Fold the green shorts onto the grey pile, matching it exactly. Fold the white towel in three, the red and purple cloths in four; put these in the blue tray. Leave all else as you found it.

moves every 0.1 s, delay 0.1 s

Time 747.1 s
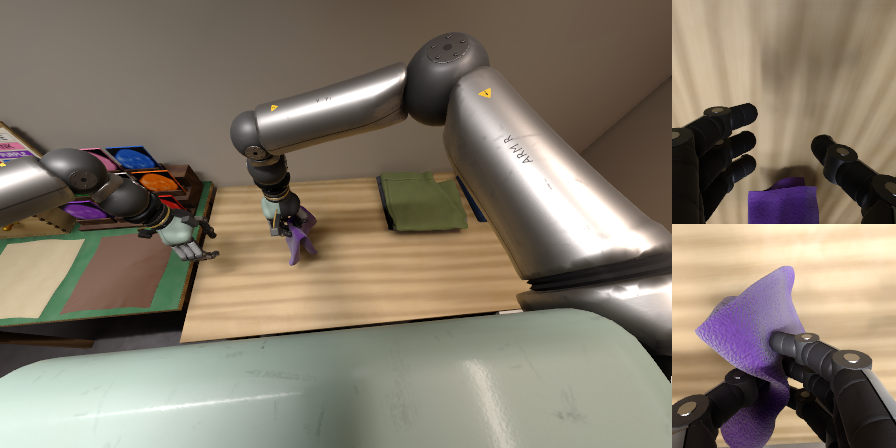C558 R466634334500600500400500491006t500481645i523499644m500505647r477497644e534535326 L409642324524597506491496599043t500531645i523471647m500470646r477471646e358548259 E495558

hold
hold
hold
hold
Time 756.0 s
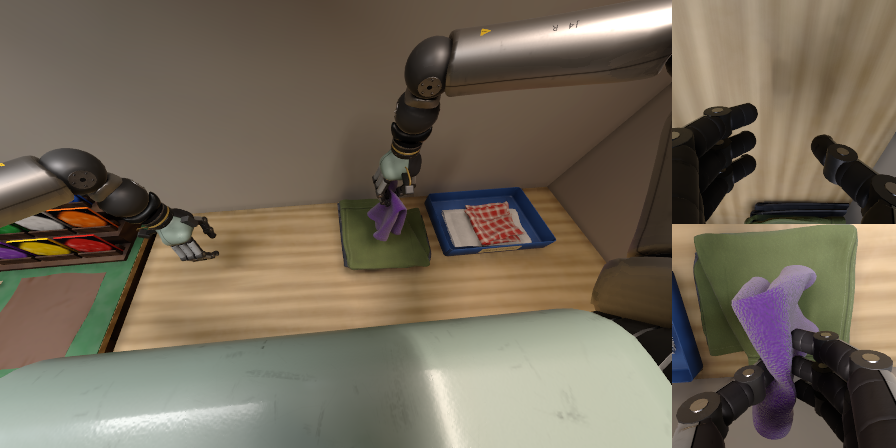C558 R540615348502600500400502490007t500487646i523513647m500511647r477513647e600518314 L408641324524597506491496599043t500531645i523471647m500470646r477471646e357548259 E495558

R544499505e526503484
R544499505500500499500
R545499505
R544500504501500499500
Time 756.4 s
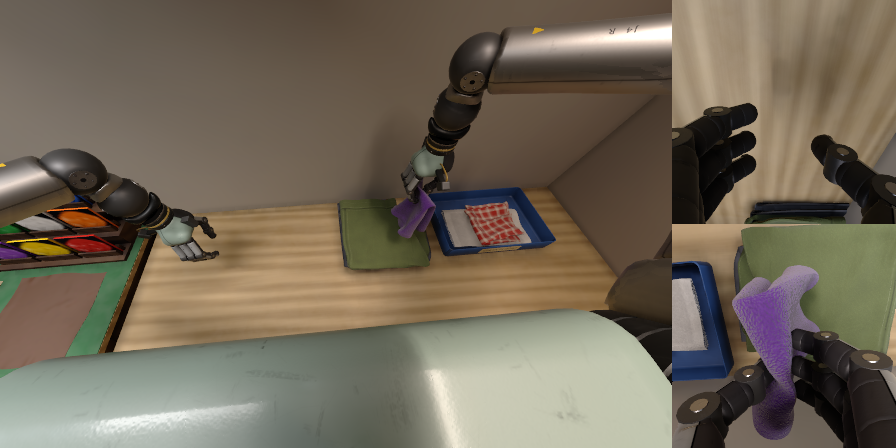C558 R559615350502600500401502490007t500487646i523513647m500511647r477513647e612520306 L408641324524597506491496599043t500531645i523471647m500470646r477471646e357548259 E495558

R544499505
R544499505500500498500e516502485
R544499504e514502486
R543499505e514504486
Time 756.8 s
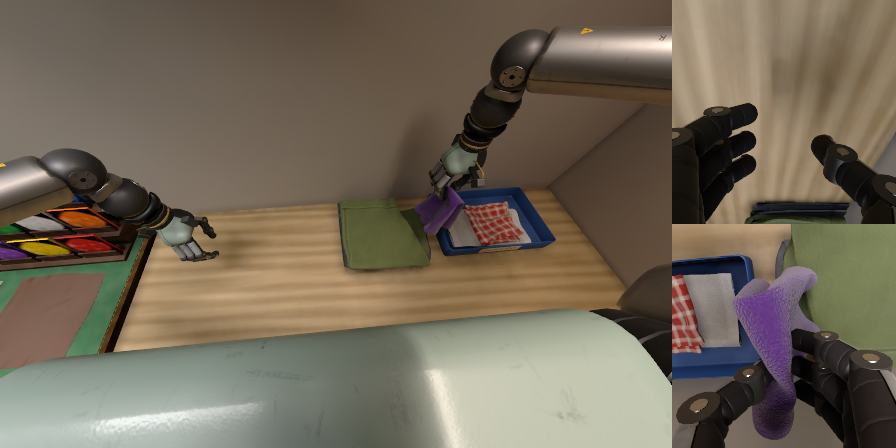C558 R578614353504600500401504490007t500487646i523513647m500511647r477513647e620522299 L408641324524597506491496599043t500531645i523471647m500470646r477471646e357548259 E495558

R544499505e513505487
R544499505e511505488
R544499504501500499500e510505489
R543499504500500498500
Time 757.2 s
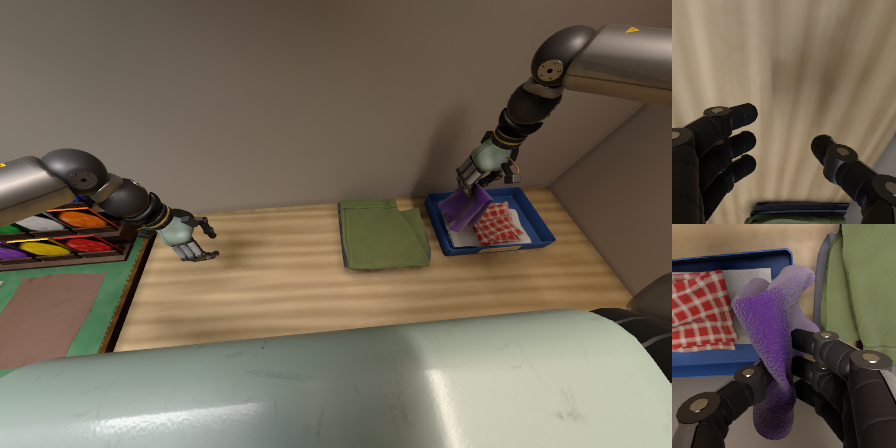C558 R597615356504600501401504490007t500487646i523513647m500511647r477513647e626524292 L408641324524597506491496599043t500531645i523471647m500470646r477471646e357548259 E495558

R543499504
R541501504
R539504503501501499500
R539505503
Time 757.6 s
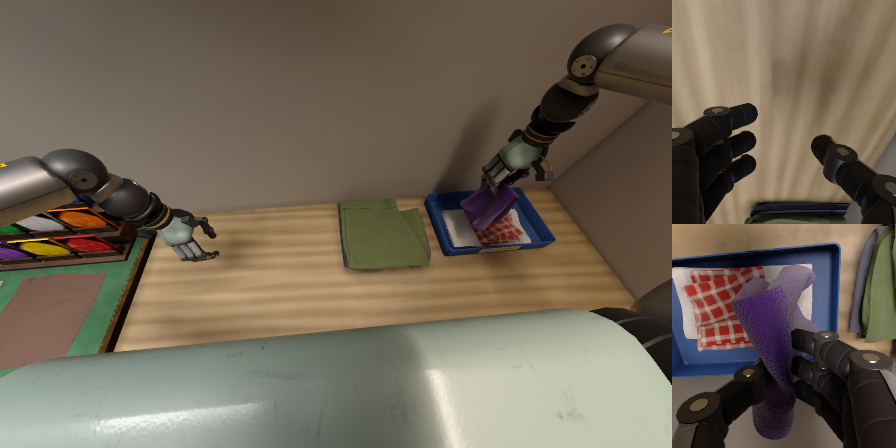C558 R615616358505600500401505491007t500486646i523513647m500511647r477513647e629527289 L408642324524597506491496599043t500531645i523471647m500470646r477471646e357548259 E495558

R539505503
R538504503
R538504503500499498500
R538504503
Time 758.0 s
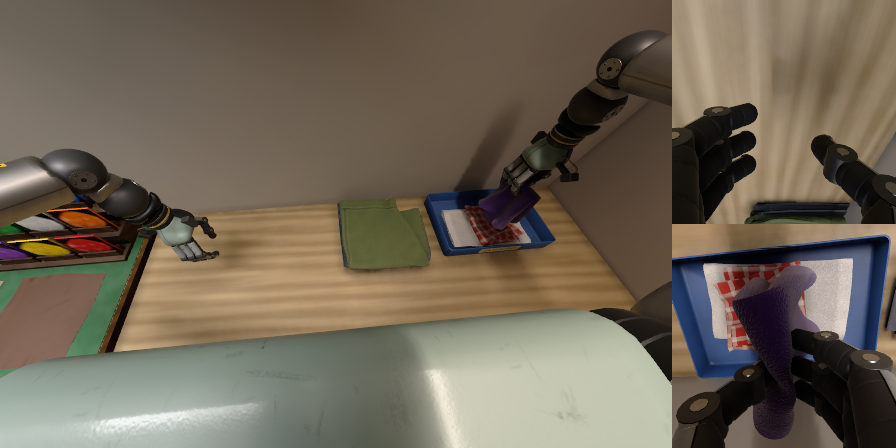C558 R632618360506600500401506491007t500486646i523513647m500511647r477513647e630529288 L408642324524597506491496599043t500531645i523471647m500470646r477471646e357548259 E495558

R538504503
R538504502
R536504502501500499500
R527505502
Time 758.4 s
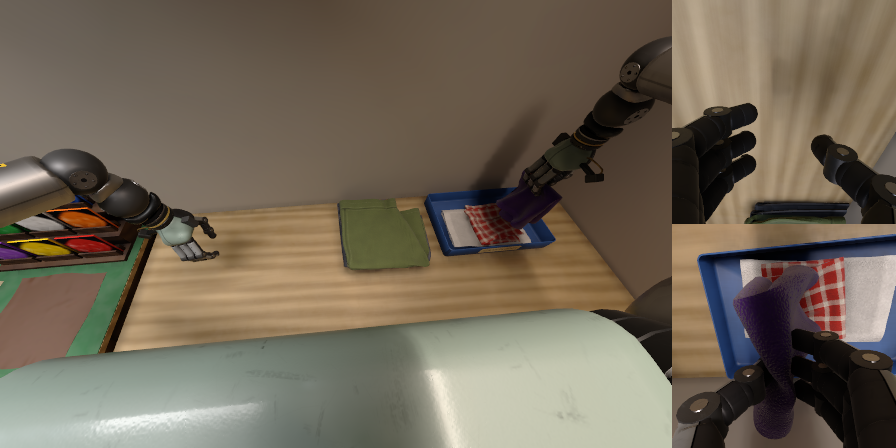C558 R649621362507600501401507490007t500486646i523513647m500511647r477513647e629531291 L408642324524597506491496599043t500531645i523471647m500470646r477471646e357548259 E495558

R518505501e496508508
R513505500e496509509
R512505499
R512505500
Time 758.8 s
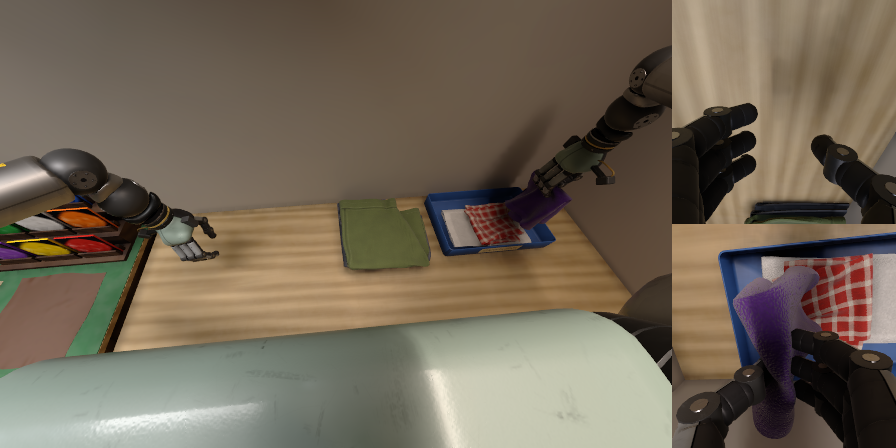C558 R656623362507600501401507490007t500486646i523513647m500511647r477513647e628534293 L408641324524597506491496599043t500531645i523471647m500470646r477471646e357548259 E495558

R512504500
R507502499
hold
R499499499
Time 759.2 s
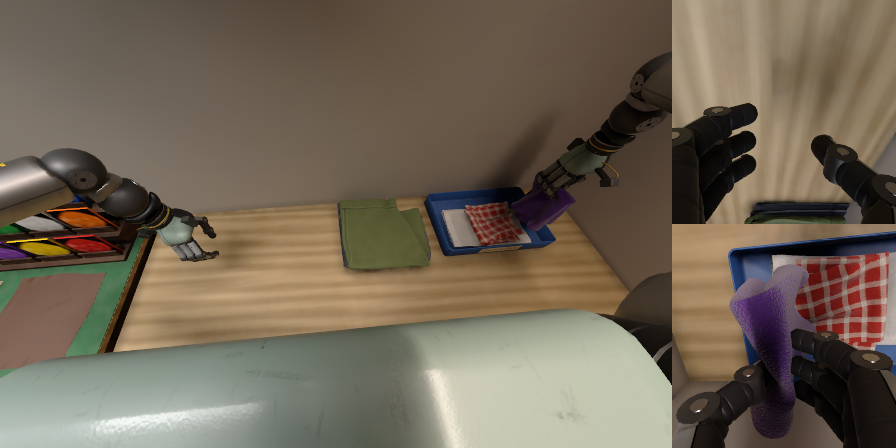C558 R659625362507600501401507490007t500486646i523513647m500511647r477513647e626535295 L408641324524597506491496599043t500531645i523471647m500470646r477471646e357548259 E495558

hold
hold
hold
E487497
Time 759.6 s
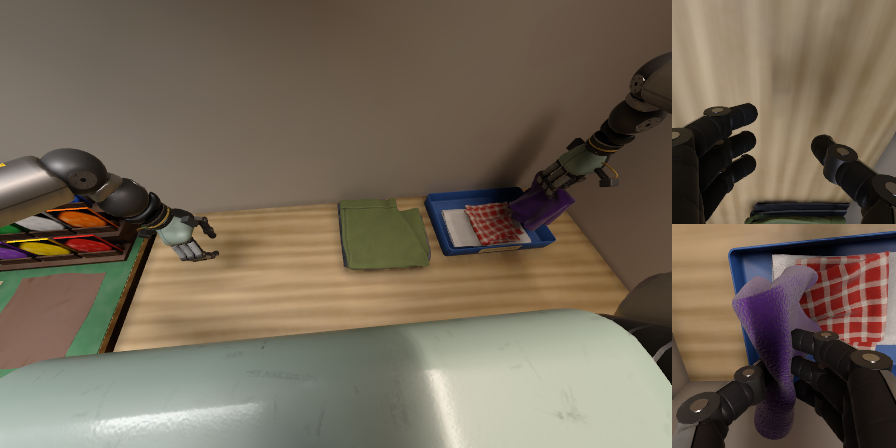C558 R659625363507600501401507490007t500486646i523513647m500511647r477513647e627535295 L408641324524597506491496599043t500531645i523471647m500470646r477471646e357548259 E495558

E460491
E425483
E396476
E380472
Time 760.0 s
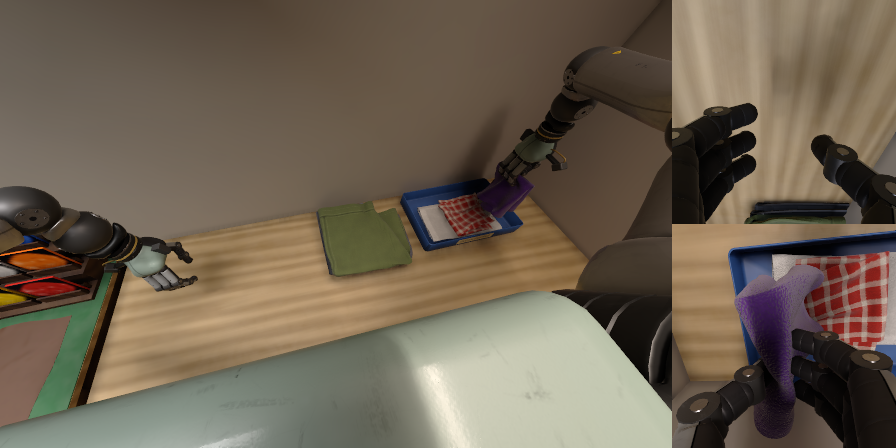C554 R621626398507600503406507466007t500486646i523513647m500511647r477513647e607536324 L388642297521597512466496594043t500531645i523471647m500470646r477471646e355548221 E480555

E382473
E402477
E435485
hold
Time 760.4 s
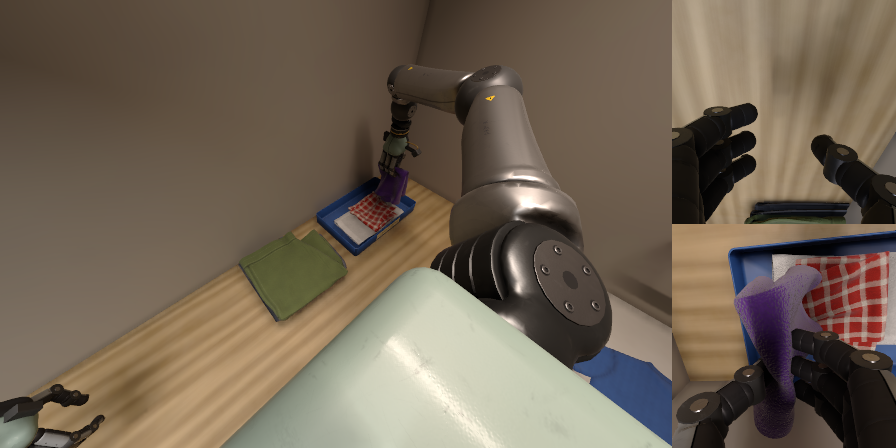C548 R538628433505600505430507429007t500486646i523513647m500511647r477513647e557538360 L372644241514597520429496570043t500531645i523471647m500470646r477471646e375550158 E455549

hold
hold
hold
hold
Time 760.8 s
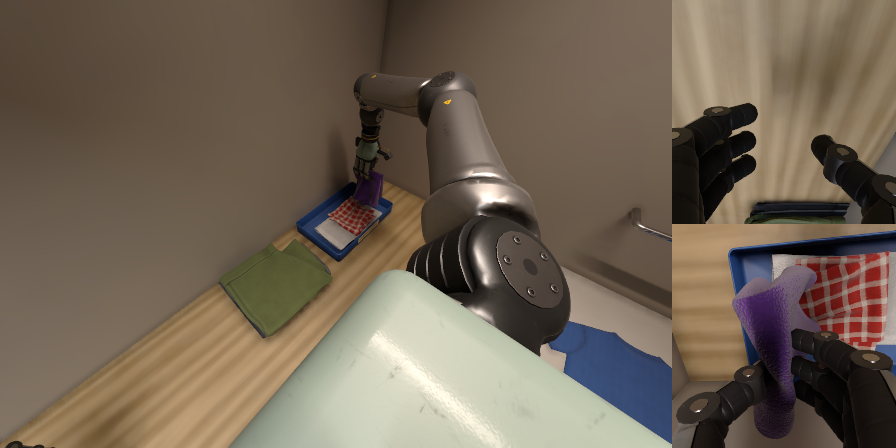C548 R529628434504600506434507425007t500486646i523513647m500511647r477513647e551538363 L372644235513597520425496567043t500531645i523471647m500470646r477471646e378550152 E452548

hold
hold
hold
hold
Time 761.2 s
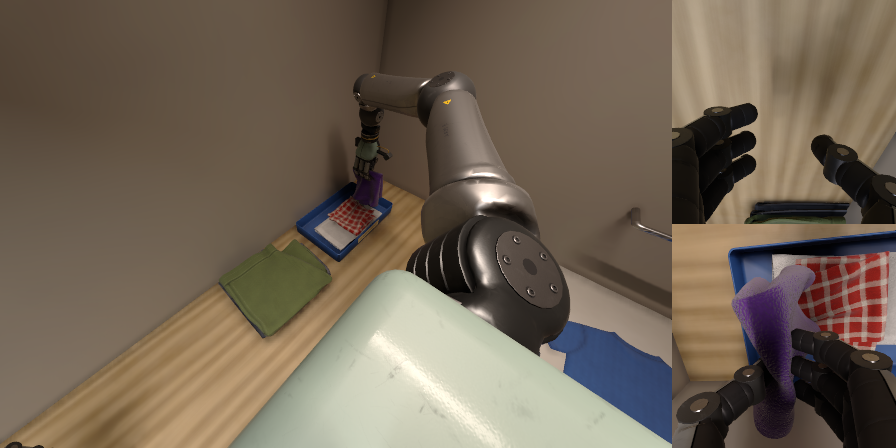C548 R529628434504600506434507425007t500486646i523513647m500511647r477513647e551538363 L372644235513597520425496567043t500531645i523471647m500470646r477471646e378550152 E452548

hold
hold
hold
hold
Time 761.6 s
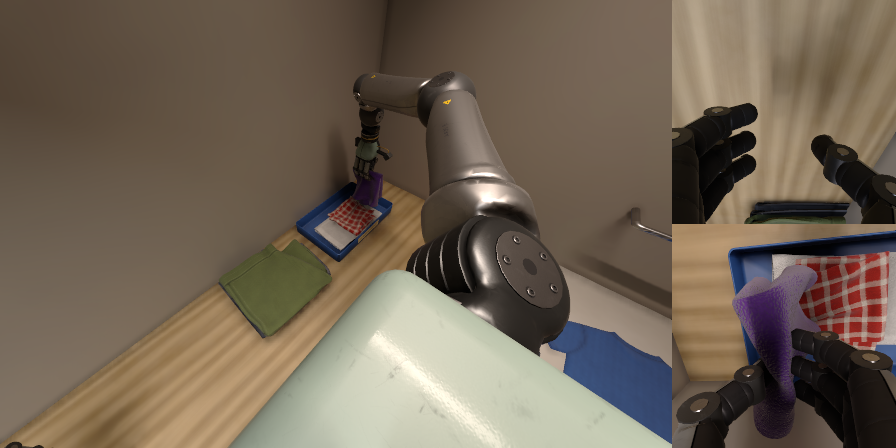C548 R529628434504600506434507425007t500486646i523513647m500511647r477513647e551538363 L372644235513597520425496567043t500531645i523471647m500470646r477471646e378550152 E452548

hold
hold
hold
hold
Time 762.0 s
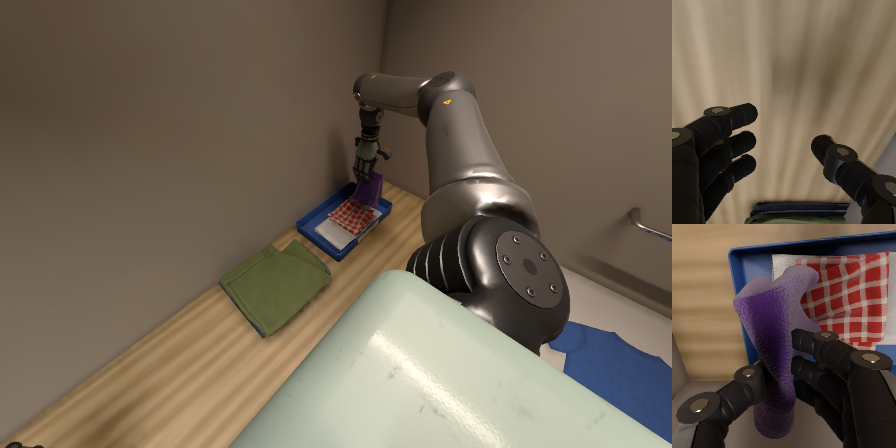C548 R529628434504600506434507425007t500486646i523513647m500511647r477513647e551538363 L372644235513597520425496567043t500531645i523471647m500470646r477471646e378550152 E452548

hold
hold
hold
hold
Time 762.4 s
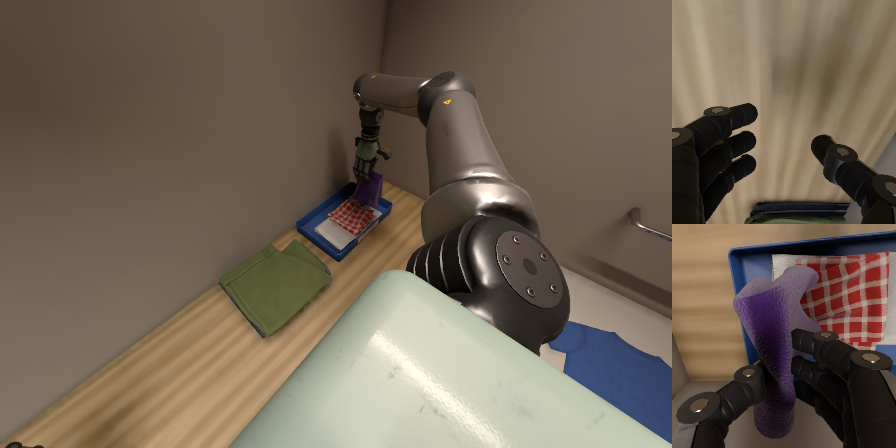C548 R529628434504600506434507425007t500486646i523513647m500511647r477513647e551538363 L372644235513597520425496567043t500531645i523471647m500470646r477471646e378550152 E452548

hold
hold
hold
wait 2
R500503498
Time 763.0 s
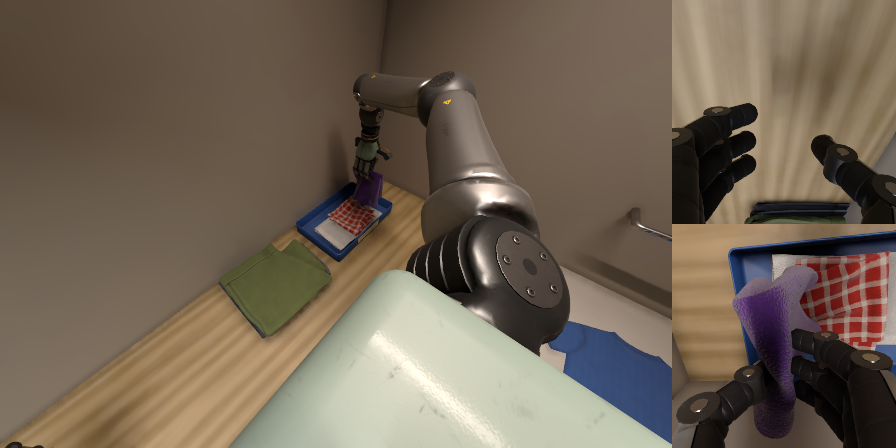C548 R529628434504600506434507425007t500486646i523513647m500511647r477513647e551538363 L372644235513597520425496567043t500531645i523471647m500470646r477471646e378550152 E452548

R500508498
R500511499
R500510499e494510502
R498508496e495511502
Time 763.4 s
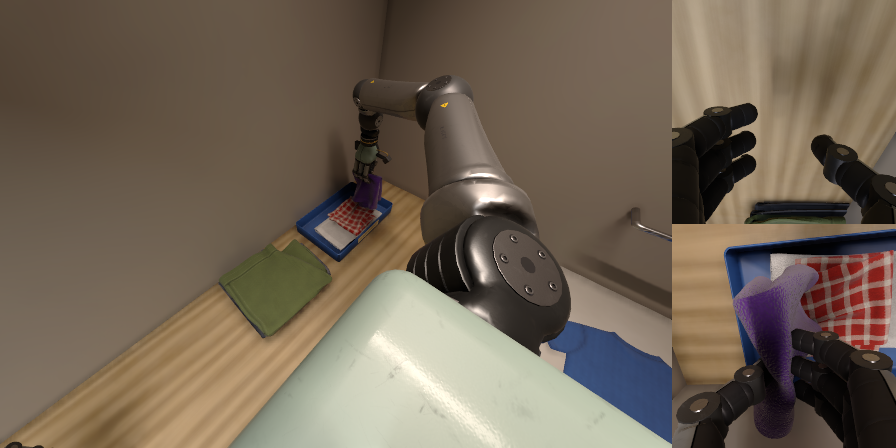C548 R529632434505600506434507425007t500486646i523513647m500511647r477513647e550541363 L372644235513597520425496567043t500531645i523471647m500470646r477471646e378550152 E452548

R497507494e498507501
R496506493500500500500e500501500
R496506492
R495505493
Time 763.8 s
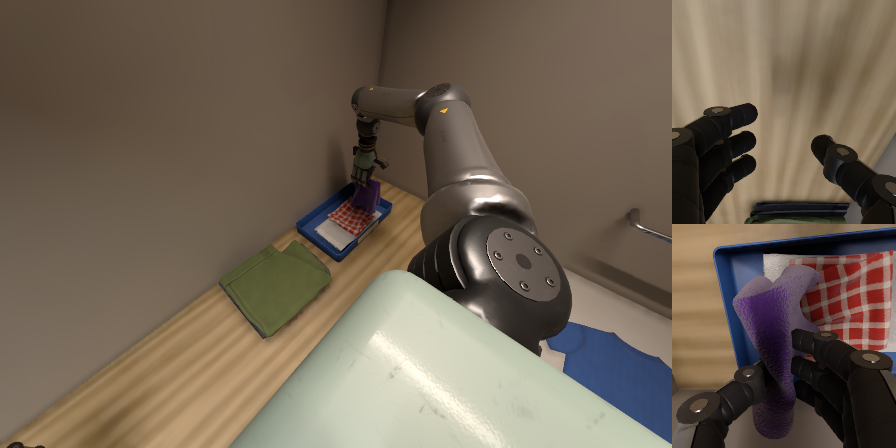C548 R527636432505600505434507425007t500486646i523513647m500511647r477513647e551542363 L372644235513597520425496567043t500531645i523471647m500470646r477471646e378550152 E452548

R495505493
R494507491
R491507488
R490506487
